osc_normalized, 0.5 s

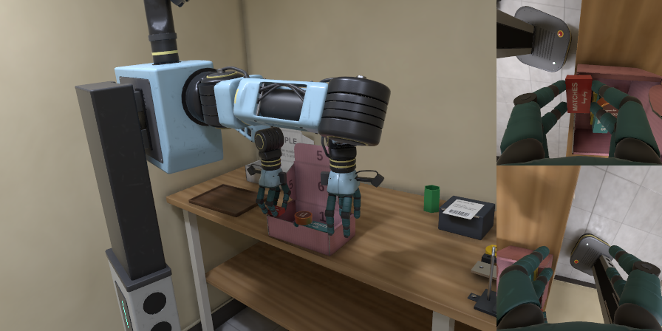R 332 -287 966, 0 -1 -100, -87 -50 0, 84, tips 19 -50 131, 19 50 131, -19 50 131, -19 -50 131. L 333 11 903, 0 1 -100, 95 32 0, 30, tips 19 23 131, 19 -24 131, -19 -24 131, -19 23 131. Base. Camera -290 -918 1410, 48 82 -31, 84 -53 -10

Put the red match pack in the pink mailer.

[-0.001, -0.003, -0.001, 0.000, 0.000, 0.000, -0.50, 0.000, 0.000, 0.000, 0.000, 0.000, 0.000, 0.000, 0.000, 0.000, 0.000, 0.000, 0.000, 0.505, -0.431, -0.029, -0.003, 0.002, -0.045, 0.72, 0.000, 0.000, 0.000, 0.000, 0.000, 0.000, 0.000, 0.000, 0.000, 0.000, 0.000, 0.000, 0.000, 0.000, 0.000]
